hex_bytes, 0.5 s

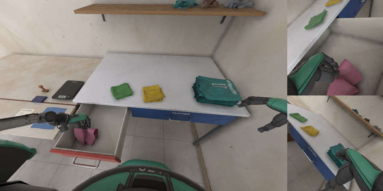R 430 350 184, -9 98 16, -23 -18 96, 88, tips 15 -5 125, 21 99 125, 4 98 125, -13 99 122, -28 99 105. L -374 598 240, 0 98 -21, -55 -18 -81, 0, tips 19 -45 122, 24 -59 126, 3 -56 126, -13 -50 122, -28 -52 109. Base. Head 6 46. Camera 1353, -1 76 65, 100 1 0

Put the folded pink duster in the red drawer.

80080080080080080015480080080080080080080080080080080080080080080072464F9057958307FDFFF800800800800800800800800800800800800800800800800800800800800
